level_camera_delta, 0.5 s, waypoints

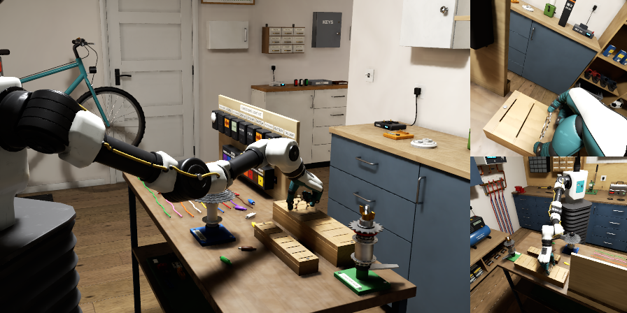R 201 505 1373, -10 96 24, 92 0 39, 38, tips 15 10 125, 15 84 126, 6 43 74, -10 40 66, -21 39 59. Base. Camera 581, 0 25 97, 100 -1 0

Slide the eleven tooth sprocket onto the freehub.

R500500500500500500490t500505499i500491499m500500500r500500500l500500500
